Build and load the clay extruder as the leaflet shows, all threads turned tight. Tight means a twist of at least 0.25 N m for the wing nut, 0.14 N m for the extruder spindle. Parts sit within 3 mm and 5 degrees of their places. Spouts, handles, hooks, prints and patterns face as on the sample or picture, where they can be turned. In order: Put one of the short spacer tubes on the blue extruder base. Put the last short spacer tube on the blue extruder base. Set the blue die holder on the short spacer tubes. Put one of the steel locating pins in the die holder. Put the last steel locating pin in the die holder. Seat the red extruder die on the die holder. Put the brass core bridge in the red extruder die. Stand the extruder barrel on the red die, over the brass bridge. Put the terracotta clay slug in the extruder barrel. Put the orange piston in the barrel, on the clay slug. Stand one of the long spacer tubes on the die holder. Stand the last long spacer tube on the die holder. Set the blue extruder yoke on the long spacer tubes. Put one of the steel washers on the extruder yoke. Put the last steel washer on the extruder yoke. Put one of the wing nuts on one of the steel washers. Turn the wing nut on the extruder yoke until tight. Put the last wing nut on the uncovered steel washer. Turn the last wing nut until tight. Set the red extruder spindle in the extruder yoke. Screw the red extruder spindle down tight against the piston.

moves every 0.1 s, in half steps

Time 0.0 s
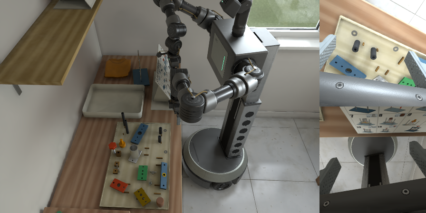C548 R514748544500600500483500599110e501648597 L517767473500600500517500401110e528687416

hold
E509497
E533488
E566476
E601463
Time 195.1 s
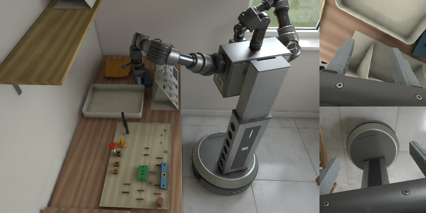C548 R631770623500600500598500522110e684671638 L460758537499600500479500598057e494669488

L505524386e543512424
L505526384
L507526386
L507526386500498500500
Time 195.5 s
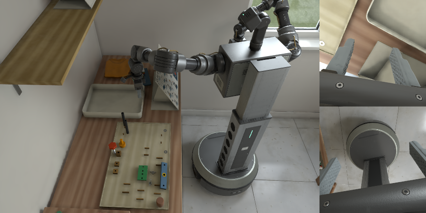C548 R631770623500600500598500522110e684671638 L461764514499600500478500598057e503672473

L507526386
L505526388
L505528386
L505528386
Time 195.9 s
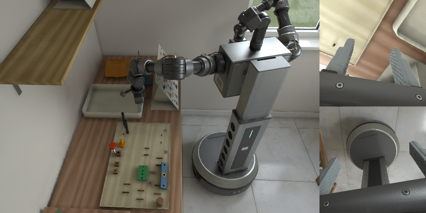C548 R631770623500600500598500522110e684671638 L463769491500600501477499597057e513674463

L507530386498498500500
L507530386
L507530388
L505530388e518512482
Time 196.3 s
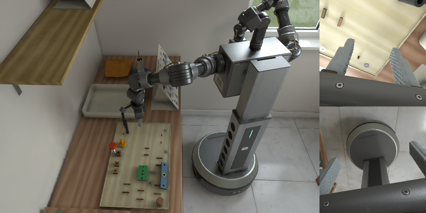C548 R631770623500600500598500522110e684671638 L464775471500600500477500597057e519677457

L505530388e509508489
L505530388e505514489
L505530388
L507532390500498500500
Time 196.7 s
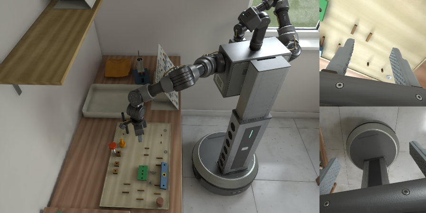C548 R631770623500600500598500522110e684671638 L465782446500600500477500597057e520681454

L507534388
L505536388
L505534388
L504534392498498502500
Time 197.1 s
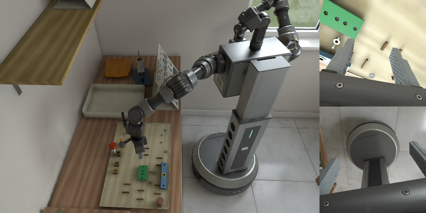C548 R631770623500600500598500522110e684671638 L466789423500600501476499597057e517690452

L506532398
L503528422
L502520448
L501512476
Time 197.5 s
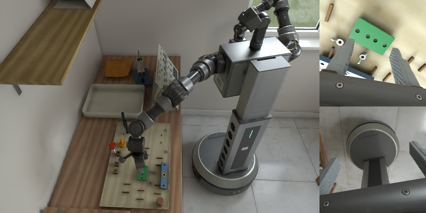C548 R631770623500600500598500522110e684671638 L467794407499600500475499597057e512701451

hold
hold
hold
hold
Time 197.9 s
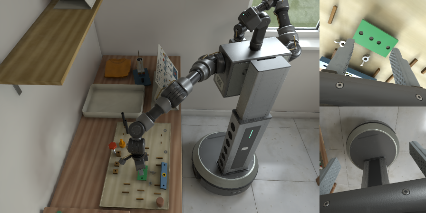C548 R631770623500600500598500522110e684671638 L467795406499600500475500597057e512702451

B498500505
B491500519
L502500496 B482499538
B475499551
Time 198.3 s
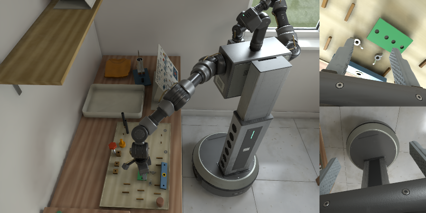C548 R627771620500600499596500527110e679671637 L474794395500600499470501595057e517702442

R499496492 B474499553
L501502496 B478499544
B487500528
R502504509 L497494510
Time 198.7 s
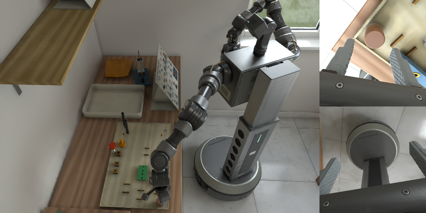C548 R618770608500600501592500539110e666671634 L496795365499600500458499591057e531703419

L494494513
hold
hold
hold
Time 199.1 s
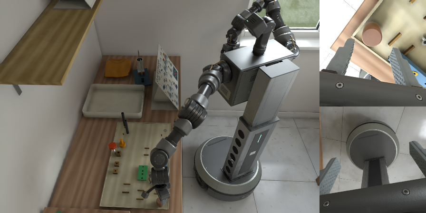C548 R618770610500600500592500539110e666671634 L494795367499600500458500591057e531702419

hold
hold
hold
L498512499
